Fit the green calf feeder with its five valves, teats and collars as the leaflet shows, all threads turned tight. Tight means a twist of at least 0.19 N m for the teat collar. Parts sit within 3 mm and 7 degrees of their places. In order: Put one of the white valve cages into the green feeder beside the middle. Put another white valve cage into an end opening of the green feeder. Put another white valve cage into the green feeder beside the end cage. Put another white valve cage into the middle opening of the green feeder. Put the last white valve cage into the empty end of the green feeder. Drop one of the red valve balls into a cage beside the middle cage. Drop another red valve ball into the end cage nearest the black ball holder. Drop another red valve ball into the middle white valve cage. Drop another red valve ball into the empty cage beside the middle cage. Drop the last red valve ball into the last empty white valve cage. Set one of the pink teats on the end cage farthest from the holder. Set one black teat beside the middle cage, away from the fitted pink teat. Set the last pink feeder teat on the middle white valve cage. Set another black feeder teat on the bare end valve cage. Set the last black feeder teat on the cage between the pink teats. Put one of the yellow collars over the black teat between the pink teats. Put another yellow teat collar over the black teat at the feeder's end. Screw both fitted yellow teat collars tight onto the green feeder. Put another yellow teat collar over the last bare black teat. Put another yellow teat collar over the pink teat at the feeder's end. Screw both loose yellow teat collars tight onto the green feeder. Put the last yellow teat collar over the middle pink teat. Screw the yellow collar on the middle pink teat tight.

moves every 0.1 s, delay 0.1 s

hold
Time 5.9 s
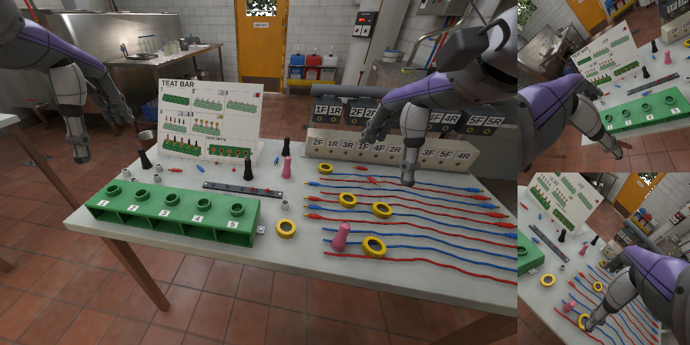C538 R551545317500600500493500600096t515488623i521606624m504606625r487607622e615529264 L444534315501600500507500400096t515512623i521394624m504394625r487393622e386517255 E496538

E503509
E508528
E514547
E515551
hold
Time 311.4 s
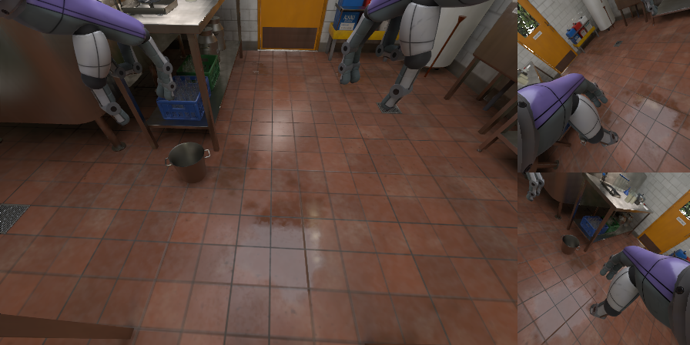C550 R537533315500600500462500592059t515510624i524584625m506584625r490540566e605530279 L458539314500600500451500413060t516491624i524416626m506416625r490460566e393538275 E500550

B424500500
B423500501
B422500500
B422500500
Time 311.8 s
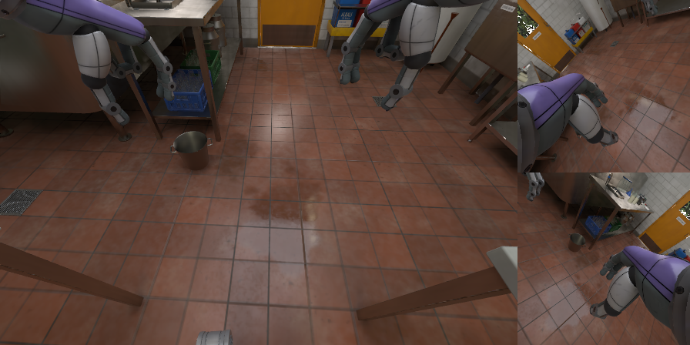C550 R537534315500600500462500592059t515510624i524584625m506584625r490540566e605530279 L458539314500600500451500413060t516491624i524416626m506416625r490460566e393538275 E500550

B423500500
B425500501
B426500501
B428500500
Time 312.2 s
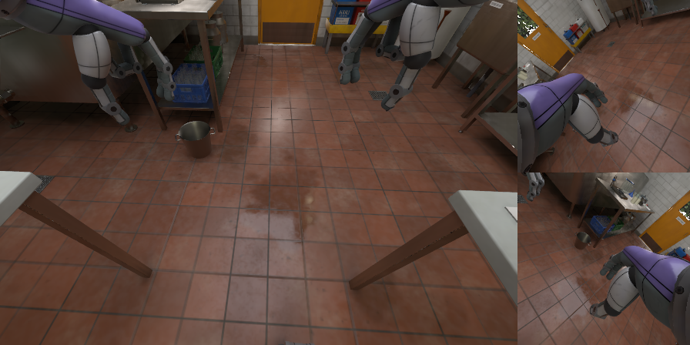C550 R537534315500600500462500592059t515510624i524584625m506584625r490540566e605530279 L458539314500600500451499413060t516491624i524416626m506416625r490460566e393538275 E500550

B432500500
B436500500
B440500500
B445500500
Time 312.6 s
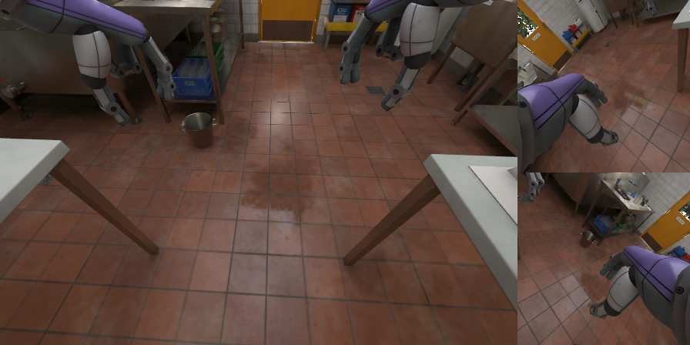C550 R537533315500600500462500592059t515510624i524584625m506584625r490540566e605530279 L458539314500600500451500413060t516491624i524416626m506416625r490460566e393538274 E500550

B449500500
B454500500
B461500500
B467500500
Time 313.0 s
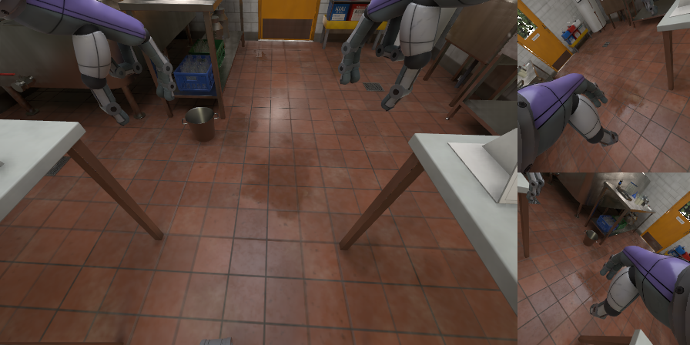C550 R537533315500600500462500592059t515510624i524584625m506584625r490540566e605530278 L458539314500600500451500413060t516491624i524416626m506416625r490460566e393538273 E500550

B474500500
B481500500
B489500501
B495500500
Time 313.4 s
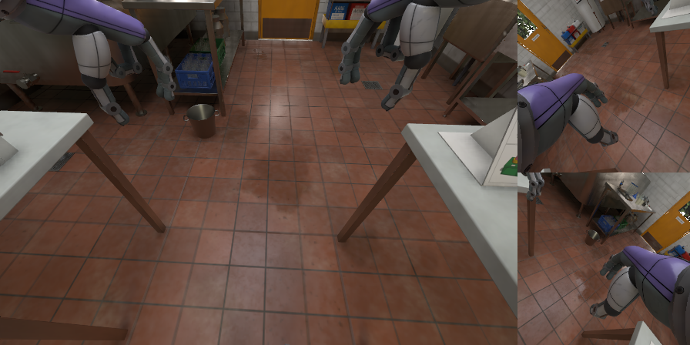C550 R537533315500600500462500592059t515510624i524584625m506584625r490540566e605530276 L458539314500600500451500413060t516491624i524416626m506416625r490460566e393538272 E500550

B498498500
B498496500
B495493500
B493490500
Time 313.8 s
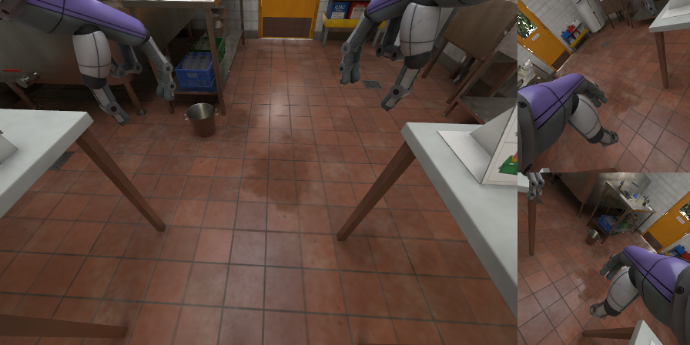C550 R537534315500600500462500592059t515510624i524584625m506584625r490540566e605530275 L458539314500600500451500413060t516491624i524416626m506416625r490460566e393538271 E500550

B491486500
B489483500
B487480500
B486478500
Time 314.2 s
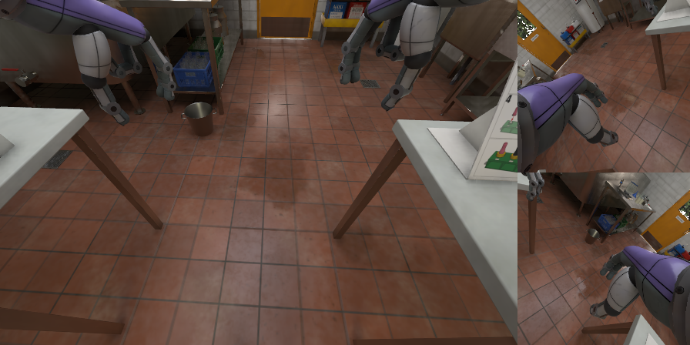C550 R537534315500600500462500592059t515510624i524584625m506584625r490540566e604530276 L458539314500600500451499413060t516491624i524416626m506416625r490460566e392538271 E500550

B484475500
B483473500
B482470500
B480468499
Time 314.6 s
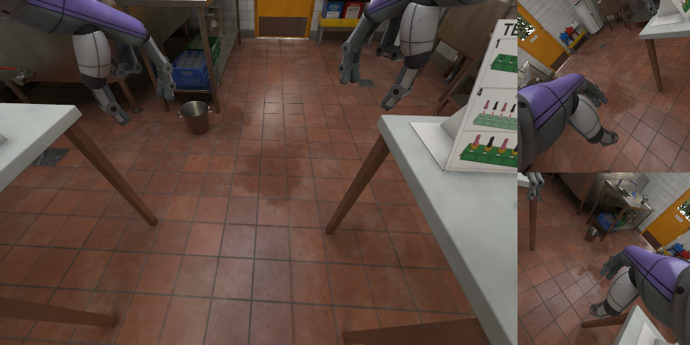C550 R537534315500600500462500592059t515510624i524584625m506584625r490540566e603530276 L458539314500600500451500413060t516491624i524416626m506416625r490460566e392538272 E500550

B478466499
B477464500
B477463500
B477462500
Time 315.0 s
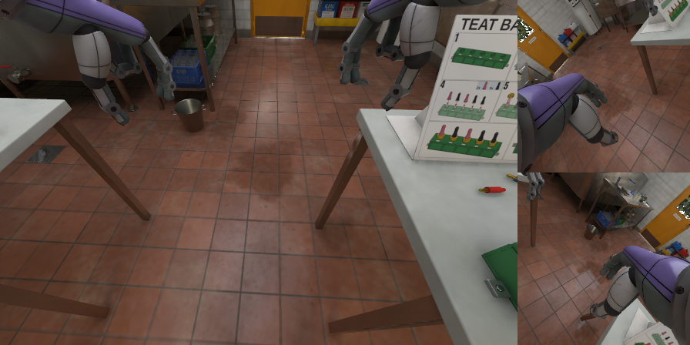C550 R537533315500600500462500592059t515510624i524584625m506584625r490540566e603530277 L458539314500600500451500413060t516491624i524416626m506416625r490460566e391538272 E500550

B475460500
B475460500
B474459499
B474458499
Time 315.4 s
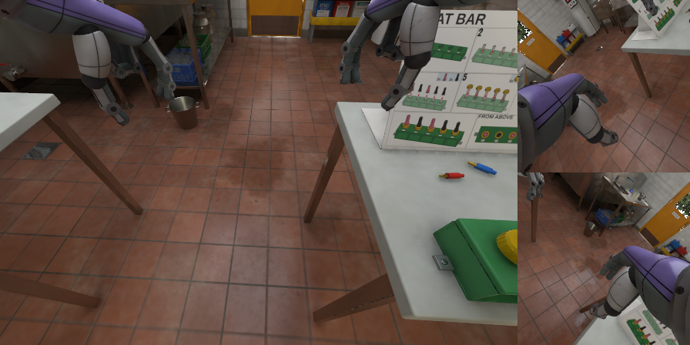C550 R537533315500600500462500592059t515510624i524584625m506584625r490540566e603530277 L458539314500600500451500413060t516491624i524416626m506416625r490460566e391538272 E500550

B474458500
B474458500
B473458500
B474459500
